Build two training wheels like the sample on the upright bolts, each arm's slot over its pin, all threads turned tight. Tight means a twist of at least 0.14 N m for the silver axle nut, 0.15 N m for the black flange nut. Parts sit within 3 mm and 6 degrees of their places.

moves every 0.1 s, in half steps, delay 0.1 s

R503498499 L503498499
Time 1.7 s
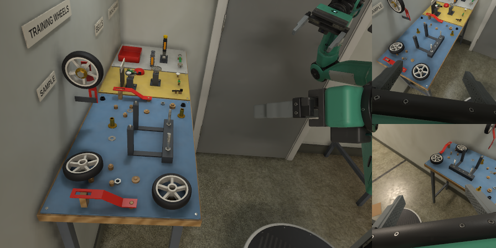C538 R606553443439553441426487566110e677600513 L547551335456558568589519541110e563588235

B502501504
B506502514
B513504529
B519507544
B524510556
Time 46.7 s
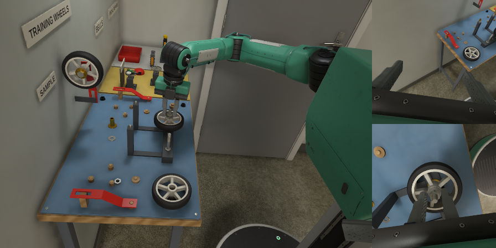C538 R503628429500600500599500486026e563583499 L541551272428558537556518581110e606588194

R503498499500392500500
R503498499500382500500
R502498501502380501500
R503498499502380501500
R503498499500378500500e497490501
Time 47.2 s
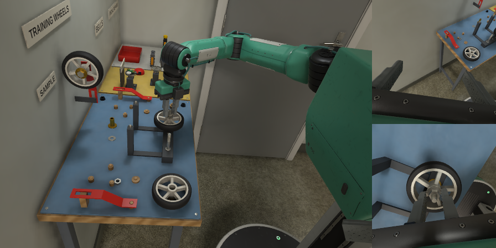C538 R503628429500600500568500574026e563582499 L541551272428558536556518581110e606587194

R502498501500378500500
R499498502499378502500
R502500501501380503500
R503498499502380501500
R503498499502378501500
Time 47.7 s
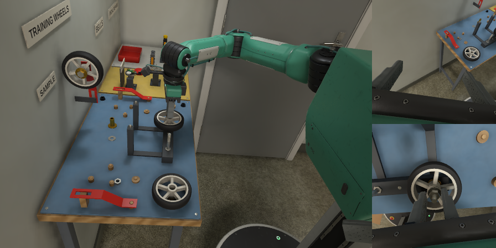C538 R503628429500600500466500594026e563580499 L541551272428558537556518581110e606587194

R500498500500378500500e497488501
R502498501500380500500
R502498501500380500500
R502500501500378500500
R502498501502380501500
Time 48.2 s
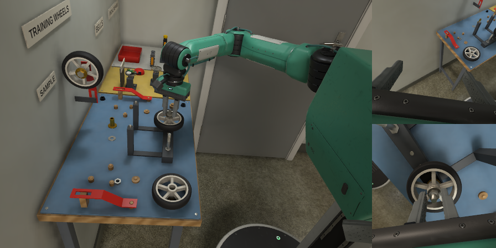C538 R503628428500600500401500513026e563578499 L541551272428558537556518581110e606588194

R503498499501380503500
R503498499500378500500
R502498501500378500500e499490502
R502498501500380500500
R502498501502380501500
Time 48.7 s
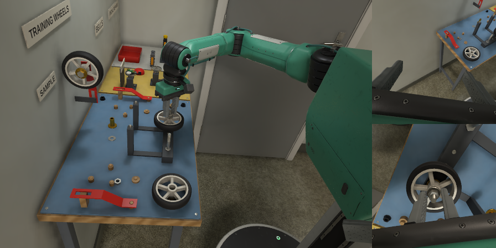C538 R503628428500600500443500418026e563577500 L541551272428558536556518581110e606587194

R502500501502378501500
R502498501502378501500
R502498501500406500500
R503498499500452500500
R503500499500486500474
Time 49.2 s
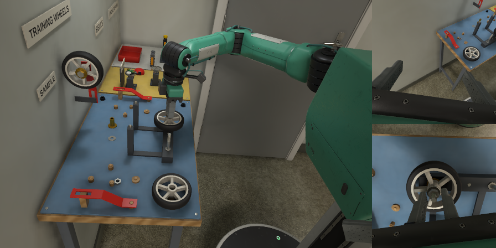C538 R503628428500600500534500406026e563577500 L541551272428558536556518581110e606587194

hold
hold
hold
R503498499500526500500
R503498499500572500500
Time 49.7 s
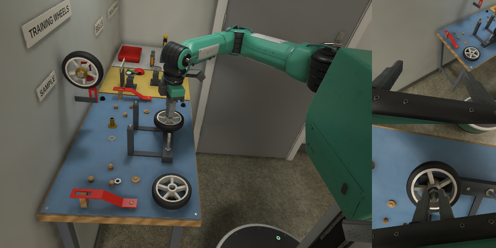C538 R503628429500600500530500405016e563577500 L541551272428558536556518581110e606587194

R503498499498608499500e498498499
R503498499498620499500
R503498499498620499500
R501498498498620499500
R501498498497620501500
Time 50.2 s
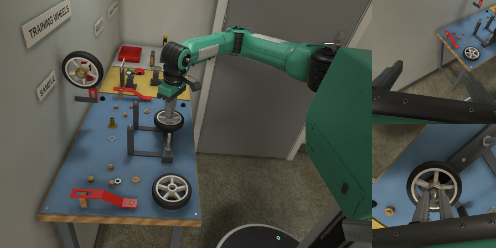C538 R503628429500600501434501425016e563577500 L541551272428558537556518581110e606588194

R501498498497620501500
R501498498497620501500
R501498498497622501500
R501498498497622501500e500500500
R501498498498620499500
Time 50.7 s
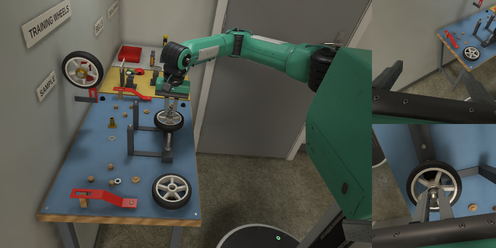C538 R503628429500600500403500524016e563579500 L541551272428558536556518581110e606588194

R501498498500620500500
R499498497499620502500
R499498497499620502500
R499498497497620501500
R498498499497620501500
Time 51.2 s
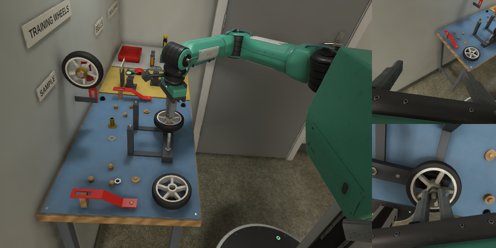C538 R503628429500600500475500597016e563581499 L541551272428558536556518581110e606588194

R498498499499622502500e498502499
R498498499499622502500
R498498499497620501500
R500498500499620502500
R500498500499620502500
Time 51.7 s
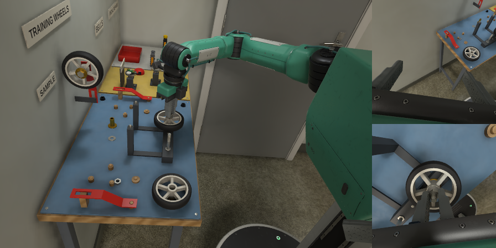C538 R503628428500600500574500567016e563582499 L541551272428558536556518581110e606587194

R500498500498622499500
R500498500498622499500e498502499
R500498500499596502500
R500498500500548500500
hold
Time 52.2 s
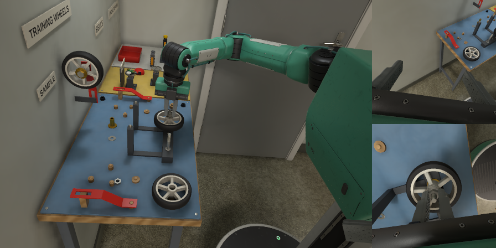C538 R503628428500600500599500487016e563583499 L541551272428558536556518581110e606587194

hold
R500498500499500502510
hold
hold
hold
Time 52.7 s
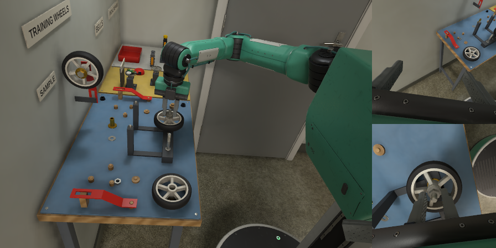C538 R503628428500600500599500486026e563583499 L541551272428558536556518581110e606587194

R503498502500492500500
R503498502500450500500
R503500499502406501500
R503500499502384501500
R503498499502380501500
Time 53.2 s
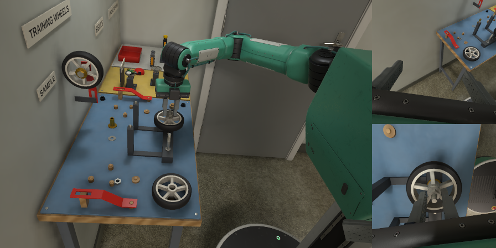C538 R503628428500600500592500540026e563582499 L541551272428558536556518581110e606587194

R502498501500380500500
R502498501500378500500e499490502
R502498501502378501500
R502498501502378501500
R503500499500380500500
